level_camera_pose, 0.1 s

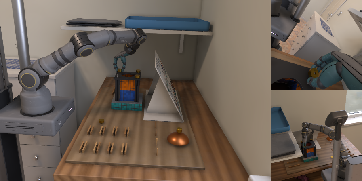R -75 349 1298, 0 100 0, -85 0 53, 21, tips 13 22 105, 21 56 106, 5 57 106. Base. Camera 1344, 1 34 94, 100 -3 0
R481587574500600500415500553021t500500500i500500500m500500500 B500500500

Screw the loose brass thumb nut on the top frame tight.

R481587575500600500413500550005t500500499i499497500m500499500
